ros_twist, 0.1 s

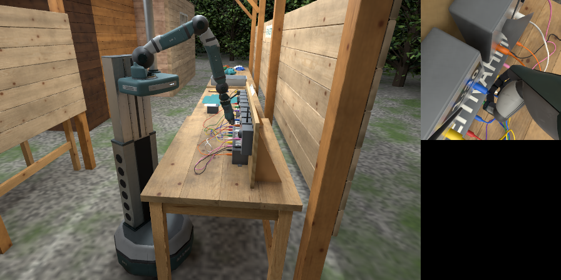R 404 391 1005, -6 71 -70, 36 -64 -68, 0, tips 18 40 106, 19 54 107, 7 44 69. Base. Camera 1137 -913 1509, -53 75 -39, 82 58 1

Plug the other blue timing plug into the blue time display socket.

twist: {linear: {x: 0.035, y: 0.026, z: 0.011}, angular: {x: 0.00, y: 0.00, z: 0.00}}
gripper: {position: 0.000}
thumb: {thumb_x: 0.004, thumb_y: 0.015, thumb_z: -0.020}
index: {index_x: 0.005, index_y: -0.014, index_z: -0.020}
middle: {middle_x: 0.000, middle_y: 0.000, middle_z: -0.010}
cmd_vel: {linear: {x: 0.000, y: 0.000}, angular: {z: 0.00}}
